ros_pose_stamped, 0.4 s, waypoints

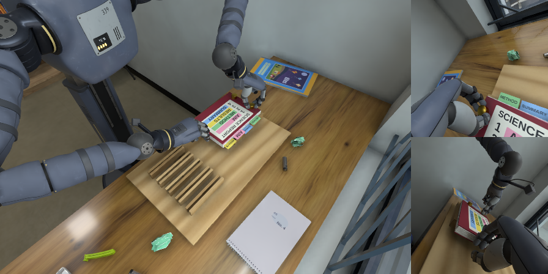R 444 -28 46, 20 46 -87, 34 80 50, 8, tips 15 35 124, 21 58 125, 4 58 125, -12 59 122, -28 61 109. L 549 174 70, 0 0 -100, -77 -64 0, 12, tips 20 -33 124, 24 -61 125, 6 -60 124, -10 -42 56, -22 -42 51. Camera 714 -415 630, -33 53 -78, 87 50 -3
right_pose: {position: {x: 0.4441, y: -0.0276, z: 0.0458}, orientation: {x: 0.192, y: 0.947, z: 0.253, w: 0.053}}
right_gripper: {position: 0.0084}
right_thumb: {thumb_x: 0.0152, thumb_y: 0.0348, thumb_z: 0.1241}
right_index: {index_x: 0.0210, index_y: 0.0580, index_z: 0.1252}
right_middle: {middle_x: 0.0041, middle_y: 0.0584, middle_z: 0.1252}
right_ring: {ring_x: -0.0125, ring_y: 0.0592, ring_z: 0.1219}
right_little: {little_x: -0.0279, little_y: 0.0606, little_z: 0.1095}
left_pose: {position: {x: 0.5494, y: 0.1744, z: 0.0702}, orientation: {x: -0.906, y: 0.424, z: 0.000, w: 0.000}}
left_gripper: {position: 0.0124}
left_thumb: {thumb_x: 0.0197, thumb_y: -0.0330, thumb_z: 0.1240}
left_index: {index_x: 0.0237, index_y: -0.0614, index_z: 0.1253}
left_middle: {middle_x: 0.0055, middle_y: -0.0595, middle_z: 0.1244}
left_ring: {ring_x: -0.0100, ring_y: -0.0418, ring_z: 0.0562}
left_little: {little_x: -0.0218, little_y: -0.0417, little_z: 0.0508}

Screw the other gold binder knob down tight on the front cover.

right_pose: {position: {x: 0.4442, y: -0.0284, z: 0.0456}, orientation: {x: 0.192, y: 0.947, z: 0.253, w: 0.053}}
right_gripper: {position: 0.0081}
right_thumb: {thumb_x: 0.0153, thumb_y: 0.0353, thumb_z: 0.1237}
right_index: {index_x: 0.0210, index_y: 0.0582, index_z: 0.1253}
right_middle: {middle_x: 0.0041, middle_y: 0.0588, middle_z: 0.1253}
right_little: {little_x: -0.0278, little_y: 0.0606, little_z: 0.1095}
left_pose: {position: {x: 0.5500, y: 0.1737, z: 0.0709}, orientation: {x: -0.906, y: 0.424, z: -0.001, w: 0.000}}
left_gripper: {position: 0.0151}
left_thumb: {thumb_x: 0.0194, thumb_y: -0.0312, thumb_z: 0.1241}
left_index: {index_x: 0.0237, index_y: -0.0633, index_z: 0.1251}
left_middle: {middle_x: 0.0058, middle_y: -0.0621, middle_z: 0.1245}
left_ring: {ring_x: -0.0099, ring_y: -0.0421, ring_z: 0.0558}
left_little: {little_x: -0.0213, little_y: -0.0415, little_z: 0.0509}
